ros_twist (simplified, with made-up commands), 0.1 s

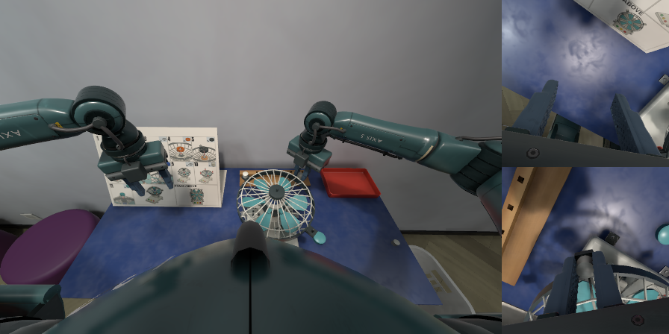R 454 -163 966, 0 0 -100, -72 -70 0, 17. L 354 240 1040, -1 0 -100, 32 -95 -1, 57. Base. Head 0 48. Camera 108 0 1388, 67 0 -74, 0 -100 0

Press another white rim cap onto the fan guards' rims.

right_twist: {linear: {x: 0.000, y: 0.000, z: 0.000}, angular: {x: 0.00, y: 0.00, z: 0.00}}
right_gripper: {position: 0.000}
left_twist: {linear: {x: 0.000, y: 0.000, z: 0.000}, angular: {x: 0.00, y: 0.00, z: 0.00}}
left_gripper: {position: 0.057}
cmd_vel: {linear: {x: 0.000, y: 0.000}, angular: {z: 0.00}}
head: {pan: 0.00, tilt: 0.00}
